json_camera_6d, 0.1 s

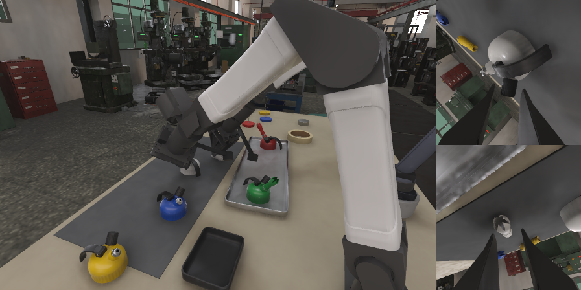R 1 26 736, -56 56 61, -62 21 -75, 33. L -100 45 638, -43 31 85, -25 86 -45, 33. Camera 363, 1 -90 -43
{"right": {"position": [0.001, 0.026, 0.736], "rotation": [0.548, 0.803, -0.232, -0.623, 0.207, -0.755], "gripper": 0.033}, "left": {"position": [-0.100, 0.045, 0.638], "rotation": [0.867, 0.405, 0.290, -0.252, 0.859, -0.446], "gripper": 0.033}}

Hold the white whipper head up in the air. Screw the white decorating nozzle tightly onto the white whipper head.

{"right": {"position": [0.002, 0.031, 0.739], "rotation": [0.554, 0.801, -0.229, -0.620, 0.214, -0.755], "gripper": 0.033}, "left": {"position": [-0.101, 0.046, 0.642], "rotation": [0.865, 0.408, 0.290, -0.255, 0.857, -0.447], "gripper": 0.033}}
